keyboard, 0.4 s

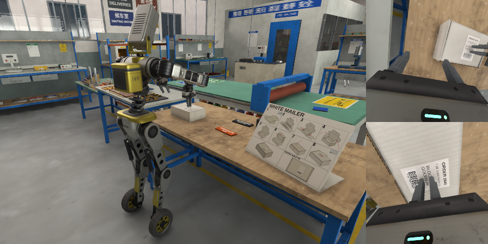R 46 473 1669, 2 100 2, 79 -3 62, 14. L -157 385 1812, 37 93 8, 60 -18 -78, 84. Base. Camera 576, 0 35 94, 100 1 0

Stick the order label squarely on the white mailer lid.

R> d1 r27 s9 i1 l2 z6
